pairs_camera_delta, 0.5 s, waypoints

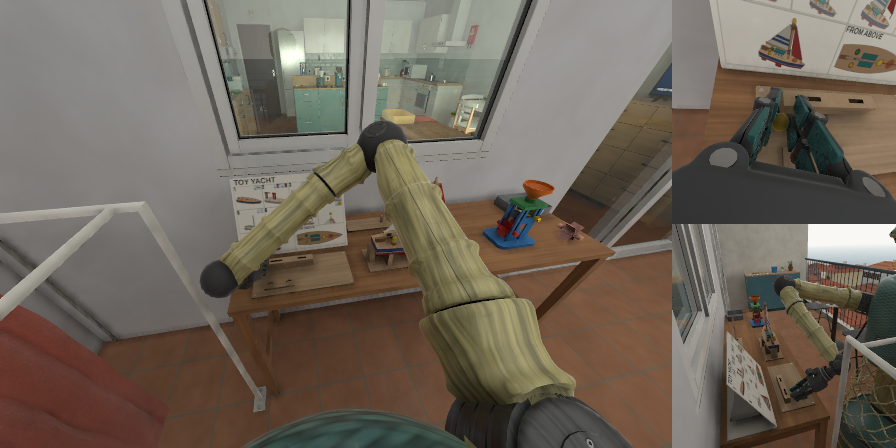R -253 141 753, 6 6 100, 100 5 -7, 20. Camera 620, 0 -80 -60

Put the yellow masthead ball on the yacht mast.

position x=+143 y=-110 z=-56 rotation rx=-0.1 ry=-3.2 rz=-2.3 grip=-20
